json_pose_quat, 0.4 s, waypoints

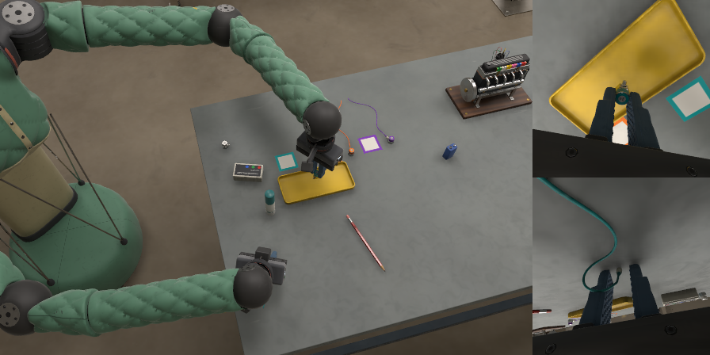R 926 196 17, -28 60 -75, -91 -43 0, 20. L 901 452 61, 1 0 -100, -100 3 -1, 14. Camera 1230 -155 1108, -34 41 -84, 80 60 -3
{"right": {"position": [0.926, 0.196, 0.017], "rotation": [0.192, -0.790, 0.500, 0.299], "gripper": 0.020}, "left": {"position": [0.901, 0.452, 0.061], "rotation": [0.003, -0.697, 0.717, -0.005], "gripper": 0.014}}

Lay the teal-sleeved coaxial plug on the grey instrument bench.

{"right": {"position": [0.925, 0.198, 0.041], "rotation": [0.098, -0.888, 0.433, 0.122], "gripper": 0.030}, "left": {"gripper": 0.000}}
